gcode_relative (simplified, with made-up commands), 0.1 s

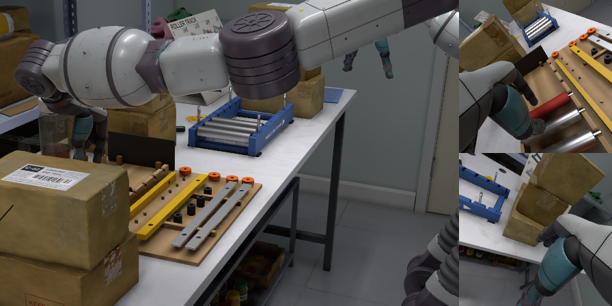R 304 -562 168, 0 0 -100, 94 -34 0, 119, tips 21 -14 152, 30 130 154, 6 130 155. L 799 327 110, 0 -1 -100, 5 100 -1, 18, tips 21 -31 153, 23 -85 155, 9 -54 93. Base. Camera 146 1513 617, 26 -90 -34, -96 -29 3

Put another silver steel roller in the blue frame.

T2 G91 G1 X0.4 Y2.1 Z-4.8 A0.0 B0.0 C0.0 S17.3
